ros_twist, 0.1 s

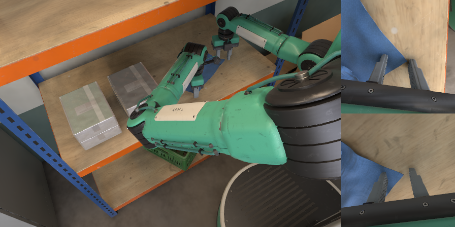R 680 -119 612, -1 0 -100, -35 -94 1, 40. L 581 103 612, 1 -1 -100, -93 36 -1, 38. Camera 5 480 1412, 54 -23 -81, -49 -87 -7

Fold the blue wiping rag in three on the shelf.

right_twist: {linear: {x: 0.007, y: 0.021, z: -0.001}, angular: {x: 0.02, y: 0.01, z: -0.04}}
right_gripper: {position: 0.033}
left_twist: {linear: {x: 0.016, y: -0.006, z: -0.001}, angular: {x: 0.00, y: 0.00, z: 0.00}}
left_gripper: {position: 0.032}
